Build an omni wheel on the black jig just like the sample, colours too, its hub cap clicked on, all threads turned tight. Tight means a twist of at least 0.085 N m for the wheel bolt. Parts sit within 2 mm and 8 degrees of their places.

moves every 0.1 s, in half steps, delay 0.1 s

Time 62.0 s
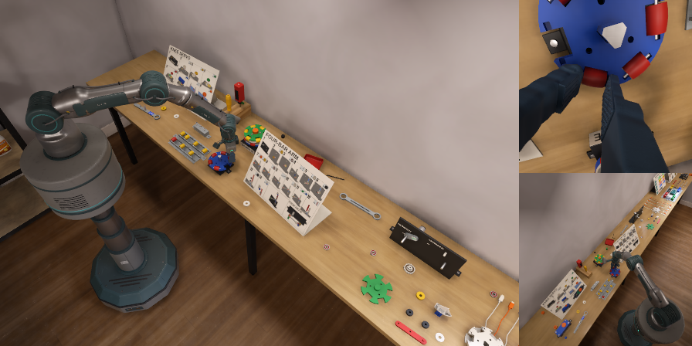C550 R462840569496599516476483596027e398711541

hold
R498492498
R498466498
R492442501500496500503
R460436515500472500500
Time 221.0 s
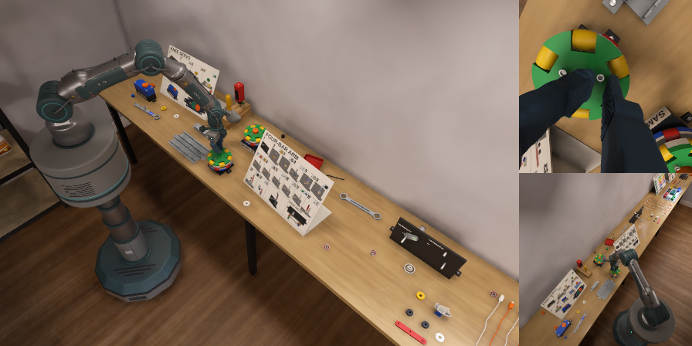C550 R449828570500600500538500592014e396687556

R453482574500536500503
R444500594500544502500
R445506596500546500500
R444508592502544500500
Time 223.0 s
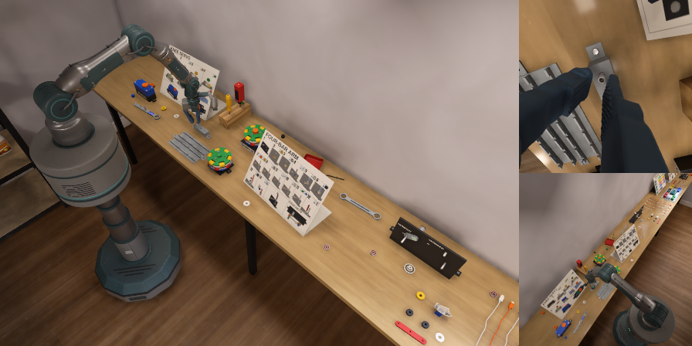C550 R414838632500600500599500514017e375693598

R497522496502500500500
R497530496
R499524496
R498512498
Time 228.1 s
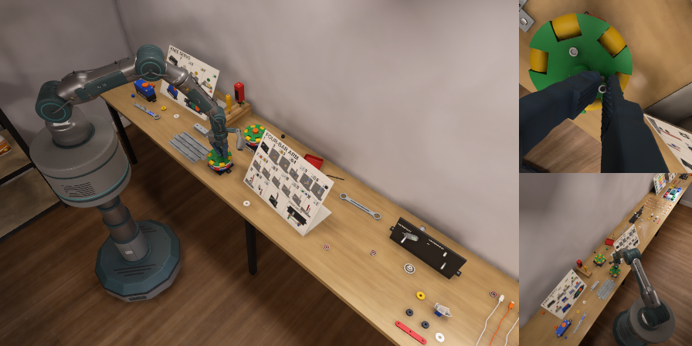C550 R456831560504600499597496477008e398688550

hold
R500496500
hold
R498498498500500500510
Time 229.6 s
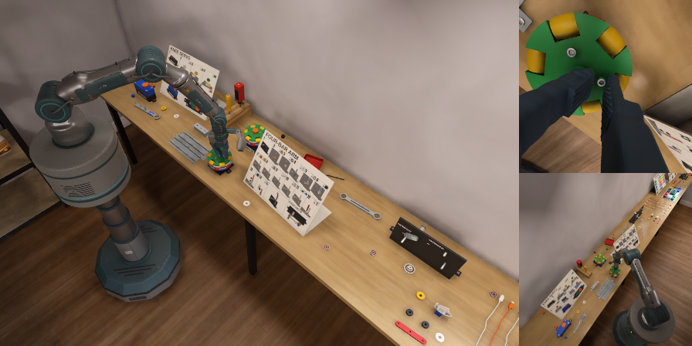C550 R457831560504600499597496477015e399690550

R508508525505500515500
R498508527504500514500
R480504513
R470498493
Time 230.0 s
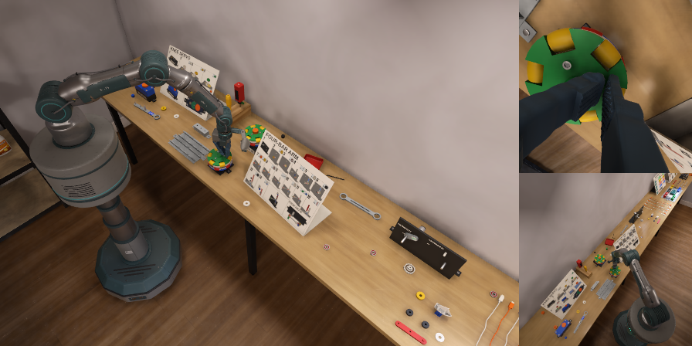C550 R458833564495600501597505477004e400695550

R474498476
R472500464
R473500460
R487500472
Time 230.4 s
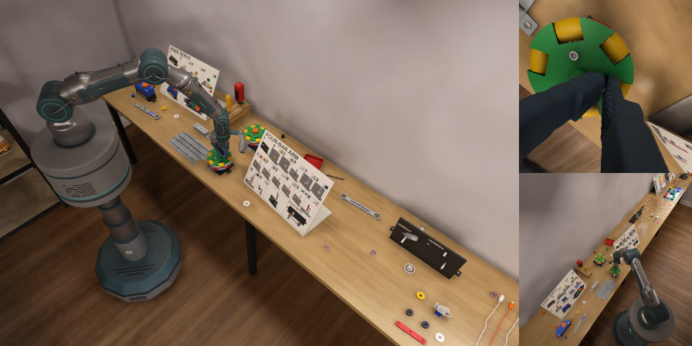C550 R456832560498600502597502478004e400692549

R504500489
R514500522
R517498544
R498498541
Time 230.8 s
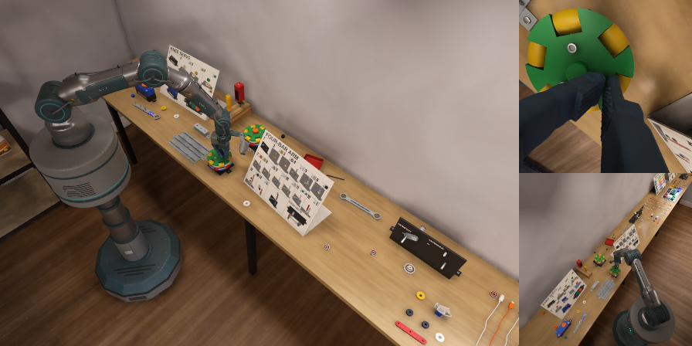C550 R457833560496600502597504477004e400694548

R479498518
R472498490
R473500472
R472500462
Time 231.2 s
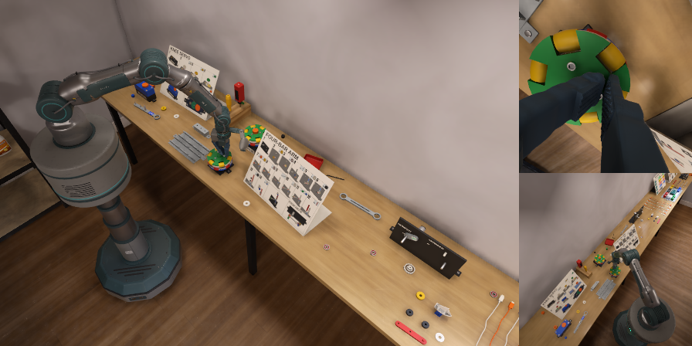C550 R457832563498600502597503478004e400693551

R473500460
R487500472
R504500489
R514500522
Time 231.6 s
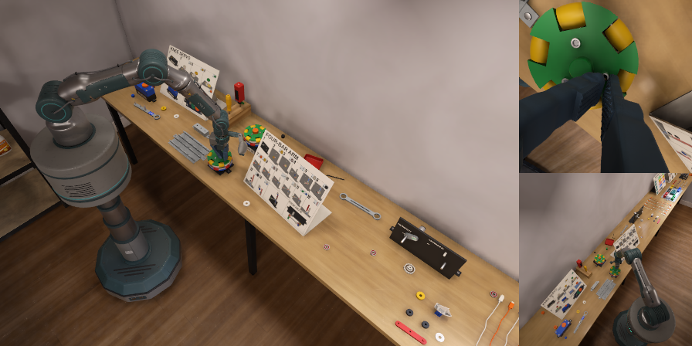C550 R456833557497600502597503477004e400691547

R517498544
R498498541
R479498518
R472498490
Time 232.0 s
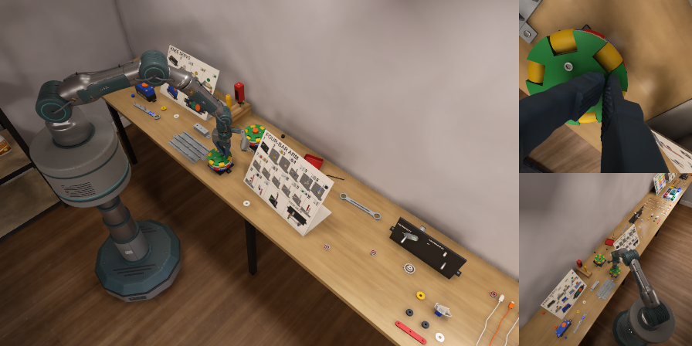C550 R457833564496600501597504478004e400695551

R473500472500500502500
R471500460
R473500460
R487500472
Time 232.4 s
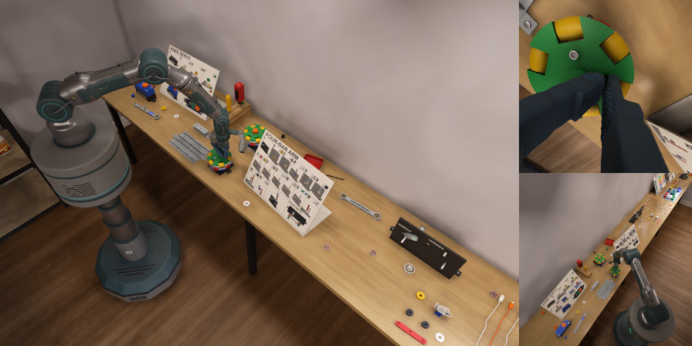C550 R456832559498600502598502478004e400692549

R505500491
R514500522
R517498544
R498498539
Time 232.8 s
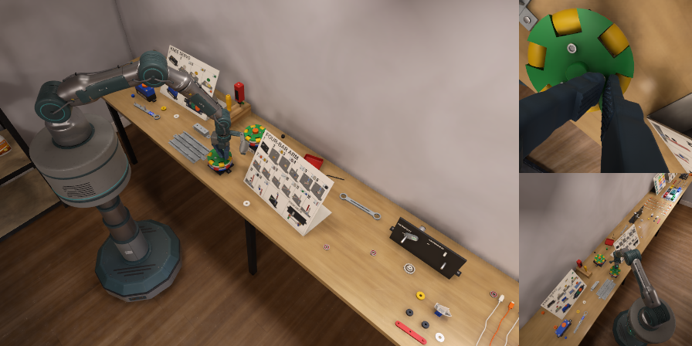C550 R457833560496600501597504478004e400694548

R479498518
R472498492
R473500474
R472500462
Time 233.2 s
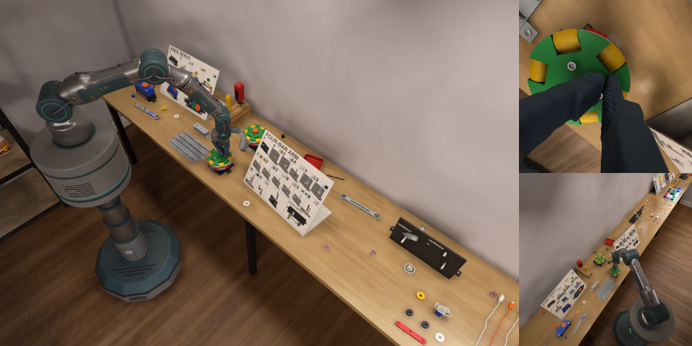C550 R457832563497600501598503478004e400693551

R473500460
R487500472
R504500489
R513498520
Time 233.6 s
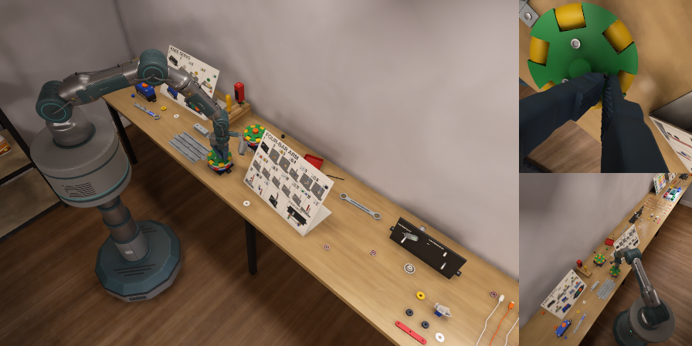C550 R456833557497600502597504477004e400692547

R517498544
R498500541
R479500518
R472498490
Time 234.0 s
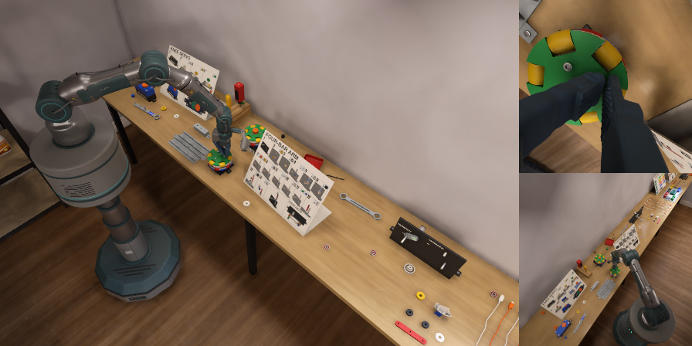C550 R457833564496600501597504478004e400695551

R473498472
R472500462
R471500460
R487500472
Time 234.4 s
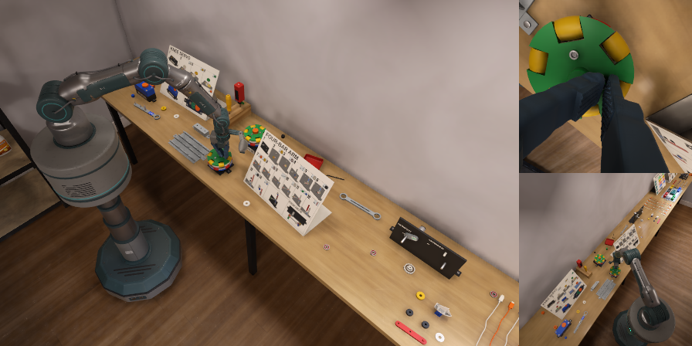C550 R456833560498600502598502478004e400692549

R504500489
R513498520
R515498542
R498500539
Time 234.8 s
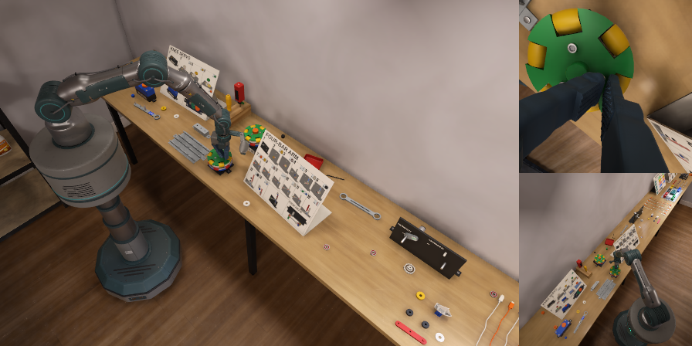C550 R457832560496600502597504478004e400694548

R479500518
R472498492
R473498474
R472500462
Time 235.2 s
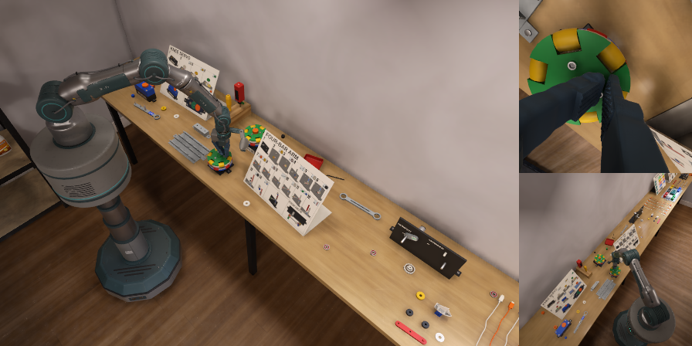C550 R457832563497600501598503478004e400693551

R471500458
R487500468
R502500486
R513502516
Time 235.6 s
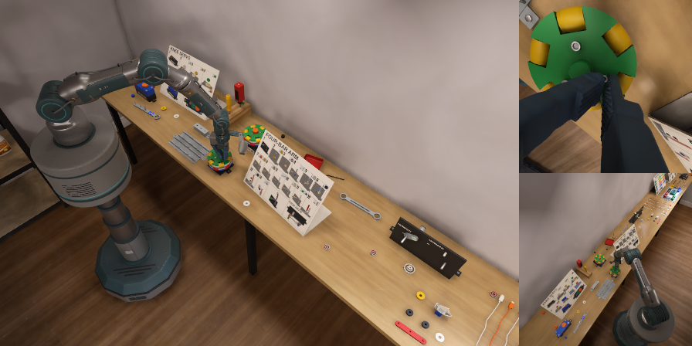C550 R456832558496600501597504478004e400691547

R515500540
R498500539
R479498518
R474498492
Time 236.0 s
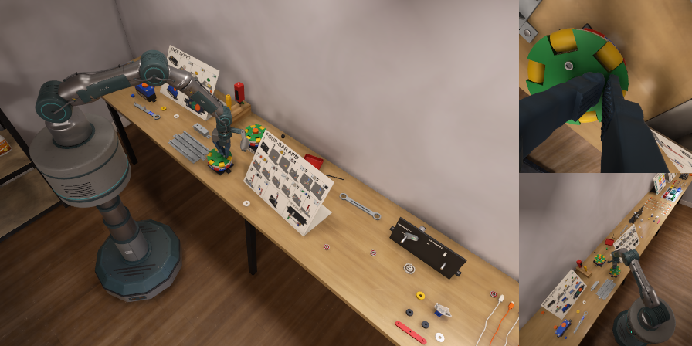C550 R457833564496600501597504478004e400695551

R473500474
R472500462
R471500458
R486500466
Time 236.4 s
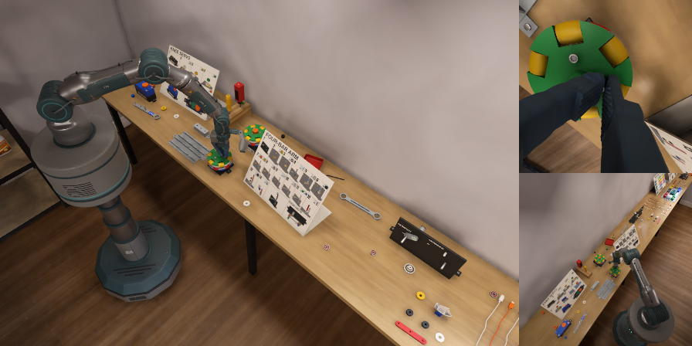C550 R457832560498600502598502478004e400692549

R501500482499502504510
R506496499498500500500
R508490511497500492500
R504490512
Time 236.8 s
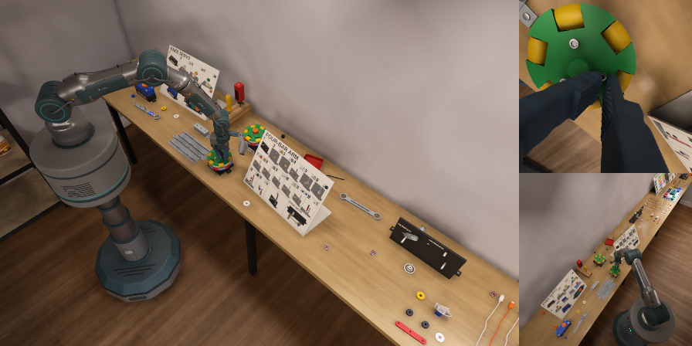C550 R457832558498600501597502478013e400692547

hold
hold
R497498496
hold
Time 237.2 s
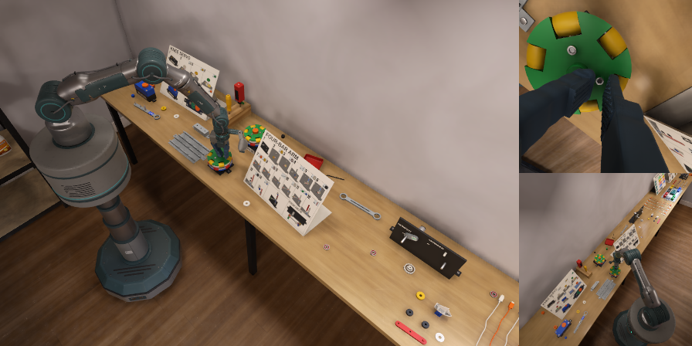C550 R457831559500600500597500477014e399691549

hold
hold
R499494504500472500500
R502492510498442500500
R502494510498426500500
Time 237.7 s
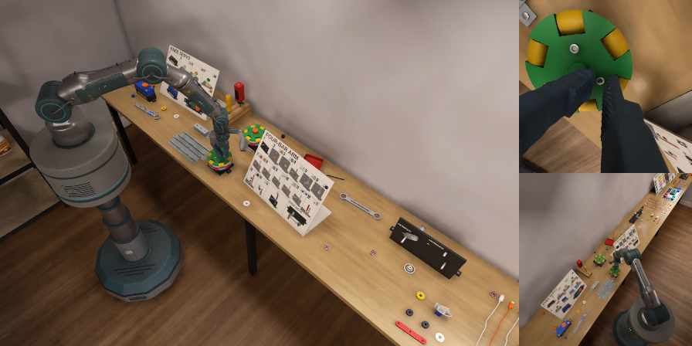C550 R457831560500600500599500489014e399691549

R497498509500426500500
R489502510500428500500
R484504515500434500500
R479502507500456500500
